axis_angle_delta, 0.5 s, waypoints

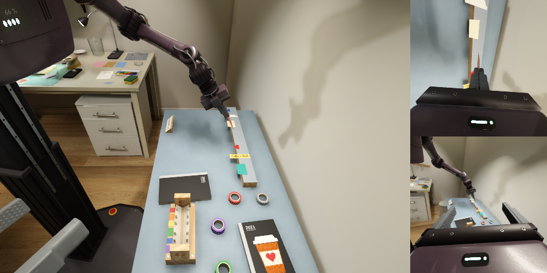R 363 -319 414, 27 96 -7, 92 -24 32, 110. L 535 341 147, 53 10 -84, 82 17 54, 0. Base. Camera 547 -402 628, -10 77 -63, 99 16 3

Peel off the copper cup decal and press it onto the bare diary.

right position: 0.1 0.0 0.0
left position: -1.6 -0.3 2.9; rotation: -0.16 0.99 -0.01 6.0; gripper: 0.0
base: 0.0 0.0 0.0
